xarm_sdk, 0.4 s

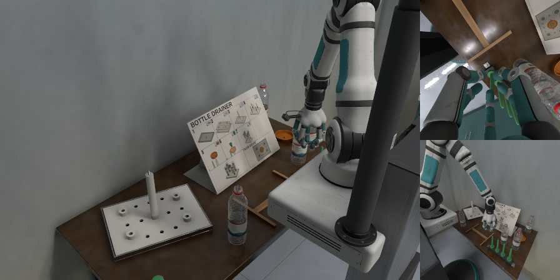R 334 -273 188, 0 1 -100, 1 -100 -1, 32, tips 0 -24 147, 22 -7 147, 14 19 147, -14 20 146, -23 -7 146. Base. Camera -268 843 997, 59 -59 -54, -71 -70 -2
arm.set_servo_cartesian([334.5, -272.9, 188.3, -179.6, 0.0, 0.3])
arm.set_gripper_position(171)
arm.move_thumb(0.0, -24.2, 146.9)
arm.move_index(22.1, -6.9, 146.6)
arm.move_middle(13.7, 19.0, 146.7)
arm.move_ring(-14.2, 19.6, 146.4)
arm.move_little(-22.8, -7.0, 146.3)
base.move(0.0, 0.0, 0.0)

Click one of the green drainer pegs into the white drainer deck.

arm.set_servo_cartesian([308.4, -331.6, 187.7, -180.0, 0.3, 0.5])
arm.set_gripper_position(173)
arm.move_thumb(0.0, -24.4, 146.9)
arm.move_index(22.4, -7.0, 146.8)
arm.move_middle(13.9, 19.2, 146.8)
arm.move_ring(-14.3, 19.9, 146.5)
arm.move_little(-23.2, -7.1, 146.5)
base.move(-0.1, -0.1, 0.0)
